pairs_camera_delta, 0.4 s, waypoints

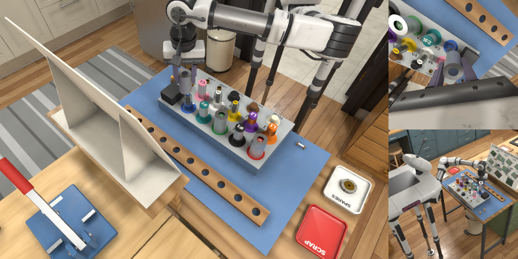R -28 -155 771, 0 59 81, -100 4 -3, 39. Base. Camera 1572, 0 -59 -80

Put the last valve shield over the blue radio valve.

position x=+6 y=+6 z=-5 rotation rx=+0.0 ry=+0.1 rz=-0.3 grip=-39 | base forward=+0 left=+0 turn_left=+0.0
